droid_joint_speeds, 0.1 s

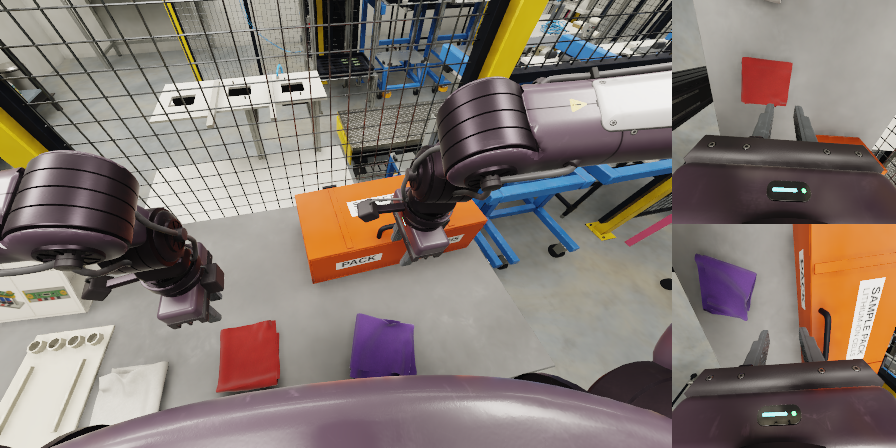R joints 130 46 -116 135 -73 15 80, 368 -159 216, 11 1 -99, 99 11 11, 42. L joints 115 59 -105 144 -84 14 93, 301 192 186, -1 0 -100, 99 14 -1, 28. Torso joints 774. Base. Head -6 53. Camera 129 -9 627, 60 -6 -80, -10 -100 0

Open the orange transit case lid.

[0.01, 0.01, 0.01, 0.03, 0.00, 0.00, 0.02, 0.61, 0.00, 0.00, 0.00, 0.03, 0.01, -0.01, 0.03, 0.74, 0.000, 0.140, -0.173, 0.26, 0.00, 0.00]
